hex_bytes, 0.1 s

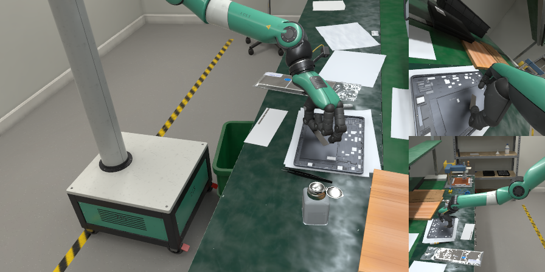R 245 605 819, -3 99 -15, 35 -13 -93, 35, tips 22 20 139, 23 96 142, 8 54 93. Camera 633, -6 57 82, 99 11 0

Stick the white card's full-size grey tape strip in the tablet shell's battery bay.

8057F881C800800800B49800800800800800800800800800
